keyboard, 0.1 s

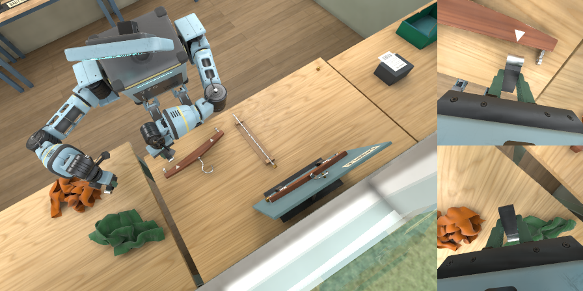R -577 953 303, 0 100 0, 98 0 -20, 26. L -370 1028 463, -1 100 0, -77 -1 -64, 26. Base. Camera 1074, -11 90 43, 99 12 0

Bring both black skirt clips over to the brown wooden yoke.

R> x25 L> f3 x25
